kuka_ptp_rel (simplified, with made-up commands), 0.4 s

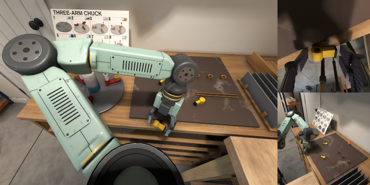R joints -46 110 79 140 54 91 -58, 429 -99 884, -24 17 -96, -58 -81 0, 68. Torso joints 613. Camera 232 -4 1337, 63 -4 -78, -6 -100 0

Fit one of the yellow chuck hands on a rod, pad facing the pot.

PTP_REL {A1 0.07, A2 0.01, A3 0.12, A4 -0.05, A5 0.00, A6 0.02, A7 0.00}
GRIP(42.9)
